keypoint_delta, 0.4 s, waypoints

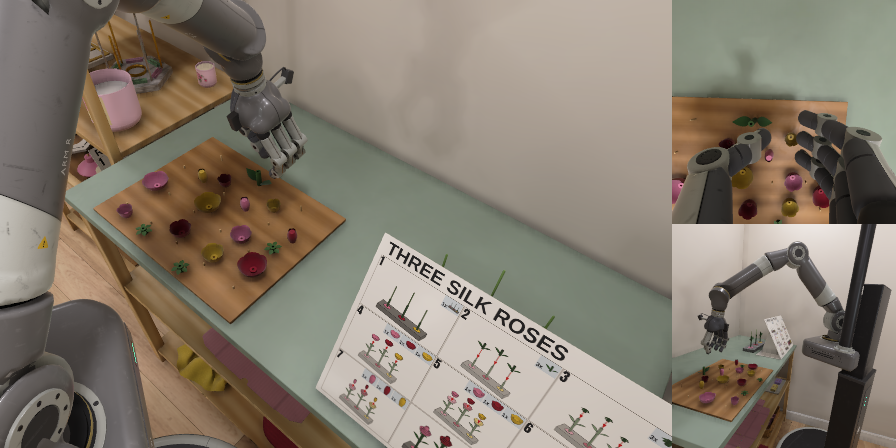R -109 632 763, 16 98 10, 76 -6 -65, 33, tips 0 -29 176, 30 27 178, 0 27 178, -30 27 177. Camera 764, 2 74 67, 100 -3 0

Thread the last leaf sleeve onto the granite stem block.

R455535538496500504503500499t500500500i500500500m500500500r500500500
